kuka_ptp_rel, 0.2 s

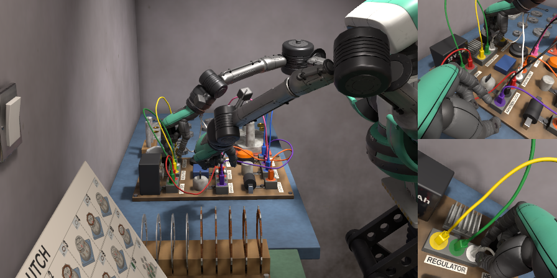R joints 115 51 -106 98 64 -63 64, 629 -222 65, 3 1 -100, 99 -16 2, 1, tips 15 34 124, 16 57 124, 6 44 70, -10 40 62, -21 39 56. L joints 146 32 -146 104 12 29 147, 490 7 115, -39 -51 -77, -79 61 1, 11, tips 15 -28 124, 16 -66 125, 6 -44 74, -10 -41 66, -21 -39 59. Torso joints 191. Base. Camera 515 1379 591, 1 -96 -29, -100 -1 -2

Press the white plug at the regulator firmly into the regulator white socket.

R: PTP_REL {A1 1.31, A2 0.14, A3 1.11, A4 0.67, A5 1.12, A6 -2.21, A7 -0.19}
R: GRIP(14.6)
R: SET_thumb({thumb_x -0.2, thumb_y -1.7, thumb_z 0.8})
R: SET_index({index_x -1.4, index_y 4.4, index_z 0.4})
R: SET_middle({middle_x 0.0, middle_y 0.2, middle_z 2.3})
R: SET_little({little_x -0.3, little_y 0.3, little_z 1.4})
L: PTP_REL {A1 -0.01, A2 0.07, A3 -0.01, A4 0.06, A5 -0.01, A6 -0.03, A7 -0.05}
